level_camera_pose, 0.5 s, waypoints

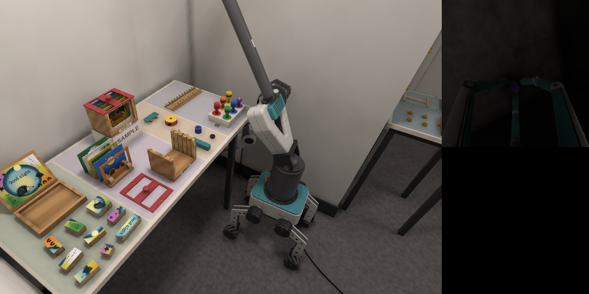R -62 1573 1484, -15 97 22, -9 -23 97, 33, tips 0 -24 199, 18 10 199, -21 12 200. Base. Camera 1595, 3 68 74, 100 -4 0
R485893621485597522491477597033t500500500i500500500m500500500 B500500500

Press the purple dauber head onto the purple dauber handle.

R485893621485597522491477597029i493496500
